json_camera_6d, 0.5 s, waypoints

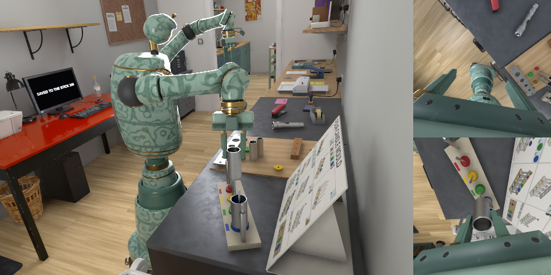R 78 48 790, 4 98 21, 98 0 -20, 39. L 125 -417 1497, 8 92 38, 24 35 -90, 110. Base. Camera 569, -8 -92 -38
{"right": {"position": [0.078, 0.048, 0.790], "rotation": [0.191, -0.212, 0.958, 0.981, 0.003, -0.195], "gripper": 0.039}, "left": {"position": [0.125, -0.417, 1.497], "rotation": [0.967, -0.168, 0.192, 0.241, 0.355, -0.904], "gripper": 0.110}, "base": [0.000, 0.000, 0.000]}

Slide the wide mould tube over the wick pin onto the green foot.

{"right": {"position": [0.081, 0.110, 0.817], "rotation": [0.190, -0.217, 0.957, 0.981, 0.009, -0.193], "gripper": 0.029}, "left": {"position": [0.125, -0.417, 1.497], "rotation": [0.967, -0.169, 0.191, 0.241, 0.354, -0.904], "gripper": 0.110}, "base": [0.000, 0.000, 0.000]}
